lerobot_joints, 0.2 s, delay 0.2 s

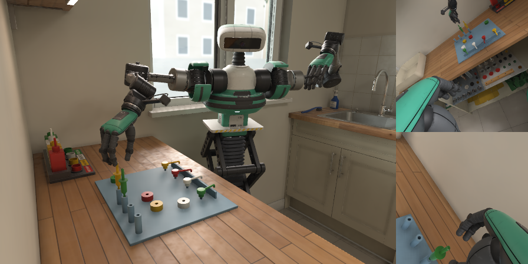R joints 122 73 -122 83 61 -62 62, 559 -556 172, 6 -7 -100, 71 -70 9, 40, tips 15 19 125, 24 74 125, 6 74 126, -10 40 66, -21 39 60. L joints 115 91 -72 129 127 -84 -15, 299 237 337, 0 0 -100, -46 89 0, 96, tips 15 12 123, 21 -106 124, 4 -106 125, -13 -107 122, -28 -104 102. Torso joints 299. Base. Camera 1295 -510 438, -94 23 -26, 23 97 0
{"right_j1.pos": 121.6, "right_j2.pos": 73.2, "right_j3.pos": -122.0, "right_j4.pos": 82.9, "right_j5.pos": 61.4, "right_j6.pos": -62.1, "right_j7.pos": 62.1, "right_grip.pos": 41, "right_thumb_x.pos": 14.8, "right_thumb_y.pos": 19.3, "right_thumb_z.pos": 124.7, "right_index_x.pos": 24.1, "right_index_y.pos": 73.8, "right_index_z.pos": 124.9, "right_middle_x.pos": 6.0, "right_middle_y.pos": 74.0, "right_middle_z.pos": 125.6, "right_ring_x.pos": -9.8, "right_ring_y.pos": 40.1, "right_ring_z.pos": 65.8, "right_little_x.pos": -21.5, "right_little_y.pos": 38.7, "right_little_z.pos": 59.7, "left_j1.pos": 114.9, "left_j2.pos": 91.1, "left_j3.pos": -71.6, "left_j4.pos": 128.8, "left_j5.pos": 127.4, "left_j6.pos": -84.2, "left_j7.pos": -15.1, "left_grip.pos": 100, "left_thumb_x.pos": 15.1, "left_thumb_y.pos": 12.0, "left_thumb_z.pos": 123.1, "left_index_x.pos": 21.1, "left_index_y.pos": -105.7, "left_index_z.pos": 124.2, "left_middle_x.pos": 4.0, "left_middle_y.pos": -106.2, "left_middle_z.pos": 125.3, "left_ring_x.pos": -12.5, "left_ring_y.pos": -106.9, "left_ring_z.pos": 121.5, "left_little_x.pos": -28.1, "left_little_y.pos": -104.4, "left_little_z.pos": 102.2, "t1.pos": 299.2, "forward.pos": 0.0, "left.pos": 0.0, "turn_left.pos": 0.0}

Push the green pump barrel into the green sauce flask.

{"right_j1.pos": 120.1, "right_j2.pos": 72.0, "right_j3.pos": -121.9, "right_j4.pos": 82.2, "right_j5.pos": 61.4, "right_j6.pos": -60.5, "right_j7.pos": 63.3, "right_grip.pos": 41, "right_thumb_x.pos": 14.9, "right_thumb_y.pos": 19.1, "right_thumb_z.pos": 124.7, "right_index_x.pos": 24.1, "right_index_y.pos": 73.9, "right_index_z.pos": 124.9, "right_middle_x.pos": 6.0, "right_middle_y.pos": 73.9, "right_middle_z.pos": 125.6, "right_ring_x.pos": -9.8, "right_ring_y.pos": 40.1, "right_ring_z.pos": 65.7, "right_little_x.pos": -21.3, "right_little_y.pos": 38.7, "right_little_z.pos": 59.7, "left_j1.pos": 114.9, "left_j2.pos": 91.0, "left_j3.pos": -71.6, "left_j4.pos": 128.7, "left_j5.pos": 127.4, "left_j6.pos": -84.2, "left_j7.pos": -15.2, "left_grip.pos": 100, "left_thumb_x.pos": 15.1, "left_thumb_y.pos": 12.0, "left_thumb_z.pos": 123.1, "left_index_x.pos": 21.1, "left_index_y.pos": -105.7, "left_index_z.pos": 124.2, "left_middle_x.pos": 4.0, "left_middle_y.pos": -106.2, "left_middle_z.pos": 125.3, "left_ring_x.pos": -12.5, "left_ring_y.pos": -106.9, "left_ring_z.pos": 121.5, "left_little_x.pos": -28.1, "left_little_y.pos": -104.4, "left_little_z.pos": 102.2, "t1.pos": 299.4, "forward.pos": 0.0, "left.pos": -0.1, "turn_left.pos": 0.0}
